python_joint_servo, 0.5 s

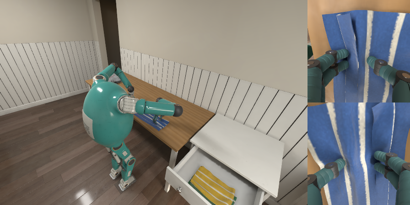R joints 71 56 -81 112 76 -76 -109, 379 -174 818, -3 -1 -100, -100 -1 3, 51, tips 0 -33 145, 12 35 146, -12 35 146. L joints 96 62 -117 124 -104 51 84, 330 208 817, -1 0 -100, 100 1 -1, 31, tips 0 23 144, 12 -25 146, -12 -25 146. Torso joints 488. Base. Camera -398 -843 1666, 62 59 -52, 71 -70 5
right.servo_j([1.241, 0.978, -1.407, 1.953, 1.326, -1.319, -1.894])
right.gripper.move(0.051)
right.move_thumb(0.000, -0.033, 0.145)
right.move_index(0.012, 0.035, 0.146)
right.move_middle(-0.012, 0.035, 0.146)
left.servo_j([1.668, 1.074, -2.037, 2.160, -1.808, 0.889, 1.461])
left.gripper.move(0.031)
left.move_thumb(0.000, 0.023, 0.144)
left.move_index(0.012, -0.025, 0.146)
left.move_middle(-0.012, -0.025, 0.146)
torso.move(0.488)
base.move(0.000, 0.000, 0.000)

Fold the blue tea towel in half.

right.servo_j([1.236, 0.985, -1.411, 1.971, 1.303, -1.313, -1.878])
right.gripper.move(0.078)
right.move_thumb(0.000, -0.051, 0.145)
right.move_index(0.012, 0.050, 0.146)
right.move_middle(-0.012, 0.049, 0.147)
left.servo_j([1.668, 1.070, -2.036, 2.154, -1.788, 0.891, 1.449])
left.gripper.move(0.057)
left.move_thumb(0.000, 0.040, 0.145)
left.move_index(0.012, -0.039, 0.146)
left.move_middle(-0.012, -0.039, 0.146)
